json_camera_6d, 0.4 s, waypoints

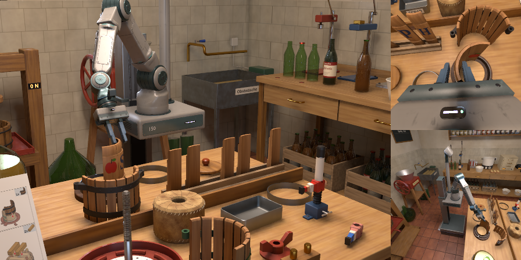R -264 35 1684, 34 89 -29, -83 15 -53, 30. Base. Camera 681, 0 -96 -27
{"arm": {"position": [-0.264, 0.035, 1.684], "rotation": [0.432, -0.421, -0.797, -0.834, 0.151, -0.531], "gripper": 0.030}, "base": [0.000, 0.000, 0.000]}

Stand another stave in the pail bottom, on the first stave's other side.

{"arm": {"position": [-0.189, -0.079, 1.642], "rotation": [0.283, -0.368, -0.886, -0.936, 0.094, -0.338], "gripper": 0.030}, "base": [0.000, 0.000, 0.000]}
